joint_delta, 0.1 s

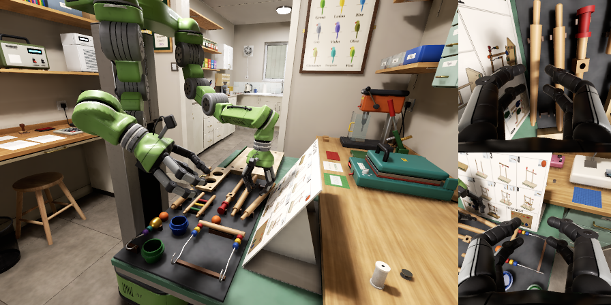R joints 54 -30 64 79 88 -110 63, 471 -399 245, 77 28 -58, 34 -94 0, 39, tips 18 -28 147, 18 27 146, -18 28 146, -18 -27 146. L joints -31 25 33 35 40 -112 61, 540 -102 92, -1 -7 -100, -99 13 0, 29, tips 18 23 146, 18 -22 147, -18 -22 147, -18 22 146. Torso joints 730. Base. Camera 691 -769 462, -35 88 -33, 93 38 3

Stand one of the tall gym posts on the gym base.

R500500500500500500500499t500500500i500500500m500500500r500500500 L501506484496491519488501t500500500i500500500m500500500r500500500 B500500500
